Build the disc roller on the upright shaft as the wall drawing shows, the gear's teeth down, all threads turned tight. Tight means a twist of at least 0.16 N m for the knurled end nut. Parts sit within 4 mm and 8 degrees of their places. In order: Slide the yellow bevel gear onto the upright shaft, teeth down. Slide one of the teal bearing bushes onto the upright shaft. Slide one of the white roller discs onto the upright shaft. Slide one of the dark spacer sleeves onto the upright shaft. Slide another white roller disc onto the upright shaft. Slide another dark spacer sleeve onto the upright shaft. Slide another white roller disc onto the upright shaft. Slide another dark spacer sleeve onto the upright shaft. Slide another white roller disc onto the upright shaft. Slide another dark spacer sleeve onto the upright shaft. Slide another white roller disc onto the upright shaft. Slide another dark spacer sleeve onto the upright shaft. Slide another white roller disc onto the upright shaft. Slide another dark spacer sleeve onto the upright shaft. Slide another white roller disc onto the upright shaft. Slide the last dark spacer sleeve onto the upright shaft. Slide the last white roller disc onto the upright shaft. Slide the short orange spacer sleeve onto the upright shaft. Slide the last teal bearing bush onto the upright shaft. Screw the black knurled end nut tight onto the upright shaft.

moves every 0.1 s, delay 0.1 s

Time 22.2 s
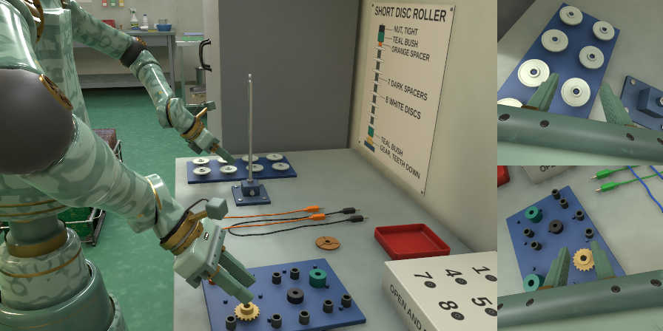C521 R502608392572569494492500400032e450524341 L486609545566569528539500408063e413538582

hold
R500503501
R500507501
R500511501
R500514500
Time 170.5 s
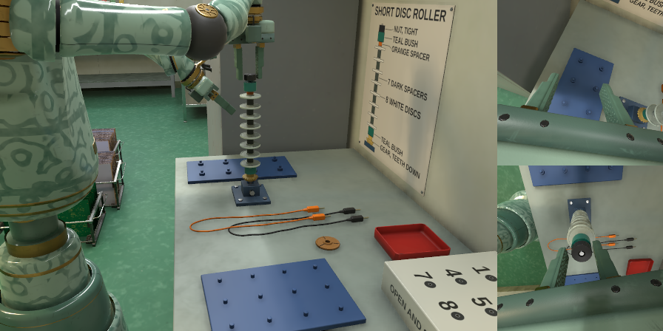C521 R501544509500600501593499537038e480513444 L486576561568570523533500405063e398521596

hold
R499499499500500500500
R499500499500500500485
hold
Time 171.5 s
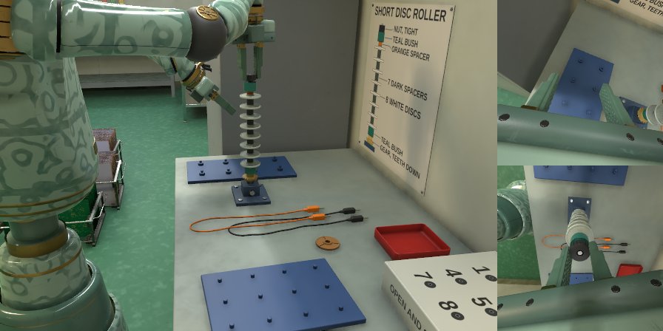C521 R502544509501600501590499544027e480514445 L486576561568570523533500405063e398521596

R497500500501534500500
R498500500501545500500
R498500500501552500500
R498500500501555500500
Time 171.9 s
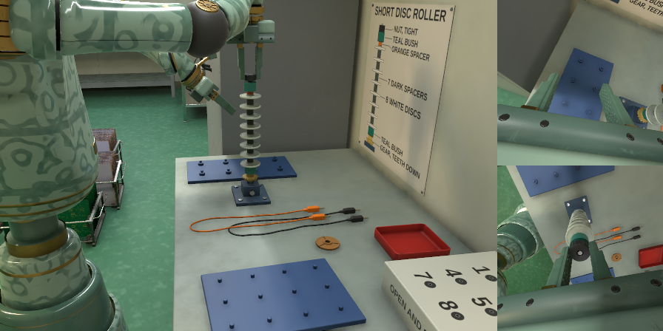C521 R502544509501600501600499503027e481511443 L486576561568570523533500405063e398521596

R498500500501554500500
R499500500501554500500
R499500500501555500500
R499500500501555500500
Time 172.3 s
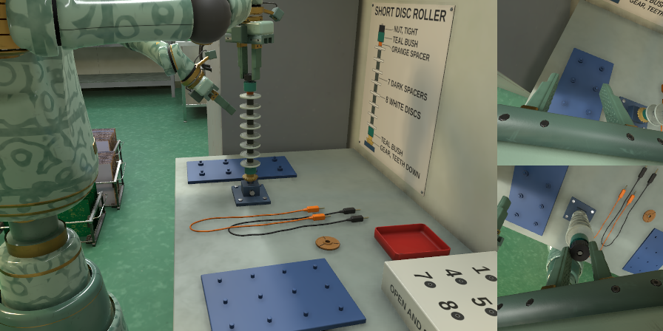C521 R501544509501600501569500428027e482505441 L486576561568570523533500405063e398521596

R500500499501555500500
R500500499501555500500
R500500499501555500500
R500500499501555500500
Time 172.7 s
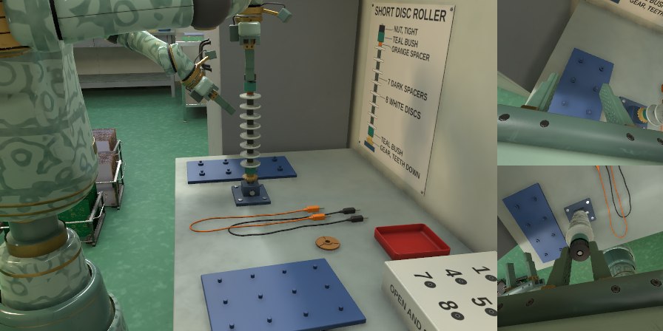C521 R501544510501600501493501400027e482499440 L486576561568570523533500405063e398521596

R500499499501554500500
R500499498501554500500
R500499498501554500500
R500499498500555500500
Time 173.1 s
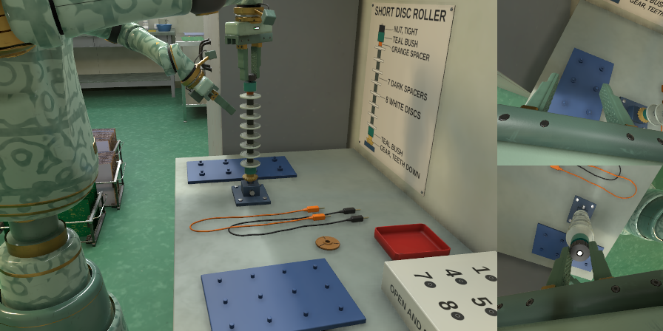C521 R501544510500600501421501438027e482493440 L486576561568570523533500405063e398521596

R500499498500554500500e495482501
R500499498501555500500
R500499497500555500500
R500499497500554500500
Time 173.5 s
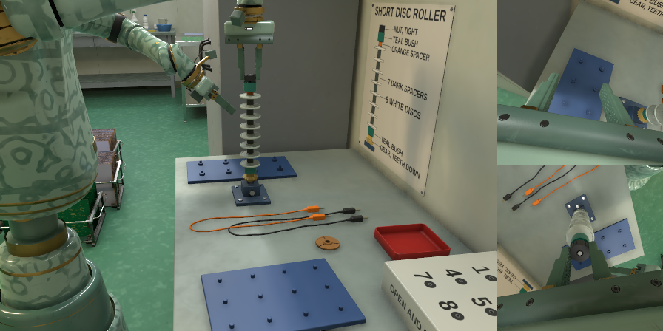C521 R501544510500600502402500518027e480487440 L486576561568570523533500405063e398520596

R500499497500554500500
R499499497500554500500e496491502
R499499498500554500500e498497499
R499499498500554500500e500501499
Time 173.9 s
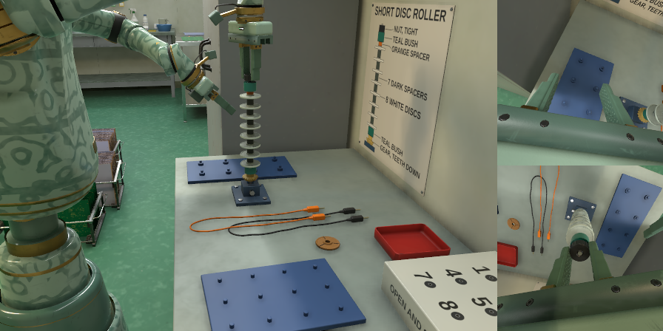C521 R501544510500600501447499585027e478482441 L486577561568570523533500405063e398521596

R499499498501555500500e501500500
R499499498501555500500e500498500
R499499498501554500500
R499499498501554499500
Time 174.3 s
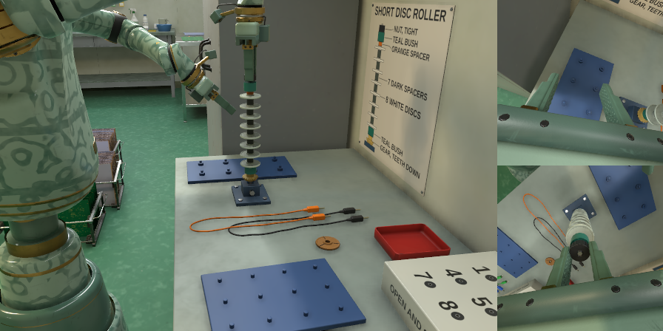C521 R501544510500600501527499596027e478482441 L486576561568570523533500405063e398521596

R499499498501552499500
R500499499501542500500
R500498499500530500500
R500498499500515499500
